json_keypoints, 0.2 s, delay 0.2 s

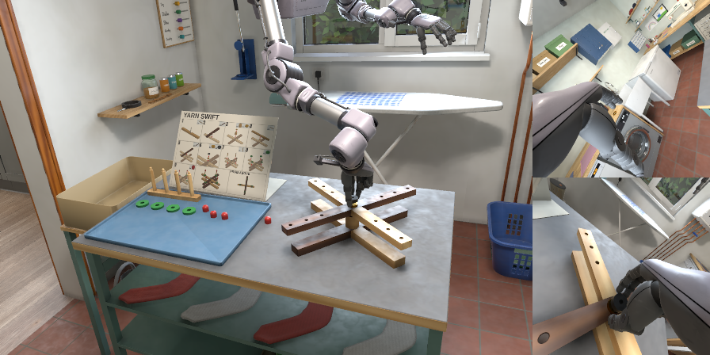R 413 -379 118, 1 0 -100, -19 98 0, 40, tips 15 19 124, 23 75 125, 5 75 125, -11 40 66, -27 38 59. L 419 318 436, 42 2 -91, -80 47 -36, 96, tips 15 12 123, 26 -105 124, 5 -106 125, -16 -106 122, -40 -102 103. Base. Camera 886 -1393 691, -56 72 -41, 81 58 -7
{"right": {"points": [411.2, -378.8, 237.8, 418.7, -408.6, 118.0, 407.1, -349.4, 117.7], "thumb": [14.8, 19.2, 124.3], "index": [23.0, 74.5, 125.2], "middle": [5.0, 74.6, 125.2], "ring": [-11.3, 40.0, 66.0], "little": [-27.1, 37.7, 59.4]}, "left": {"points": [367.8, 314.8, 544.7, 372.1, 345.0, 415.0, 465.2, 290.1, 457.1], "thumb": [15.0, 12.0, 123.1], "index": [25.9, -105.4, 124.4], "middle": [5.0, -106.2, 125.3], "ring": [-16.1, -106.3, 121.7], "little": [-39.7, -102.0, 103.2]}, "base": [0.0, 0.0, 0.000]}

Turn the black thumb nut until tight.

{"right": {"points": [413.2, -377.6, 239.6, 430.1, -402.5, 119.6, 396.8, -352.3, 119.6], "thumb": [14.4, 18.9, 124.3], "index": [22.7, 74.9, 125.7], "middle": [5.0, 74.0, 124.9], "ring": [-11.5, 40.0, 66.1], "little": [-27.4, 37.8, 58.8]}, "left": {"points": [367.9, 314.9, 544.8, 372.1, 345.0, 415.0, 465.2, 290.1, 457.1]}, "base": [0.1, 0.1, 0.000]}
